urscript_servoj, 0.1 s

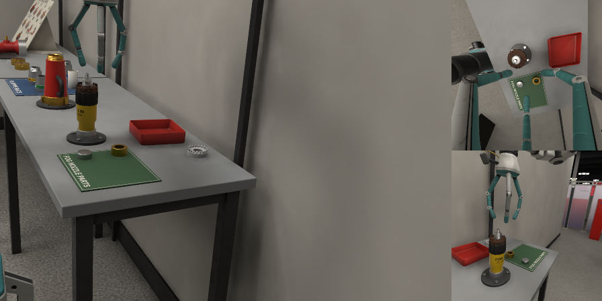R joints 84 33 -97 112 -99 82 -60, 391 -40 973, 0 0 -100, 76 -64 0, 74, tips 0 -43 199, 37 22 200, -37 22 200. Torso joints 469. Base. Camera 131 -1207 1189, 46 83 -33, 89 -45 10
servoj([1.4668, 0.5846, -1.6972, 1.9554, -1.7286, 1.4368, -1.0541])
rq_move(148)
set_thumb([0.000, -0.043, 0.199])
set_index([0.037, 0.022, 0.200])
set_middle([-0.037, 0.022, 0.200])
set_torso([0.469])
set_base([0.000, 0.000, 0.0000])

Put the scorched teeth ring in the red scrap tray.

servoj([1.4427, 0.4760, -1.6984, 1.9383, -1.7493, 1.4418, -0.9601])
rq_move(147)
set_index([0.038, 0.022, 0.200])
set_base([0.000, 0.000, 0.0002])
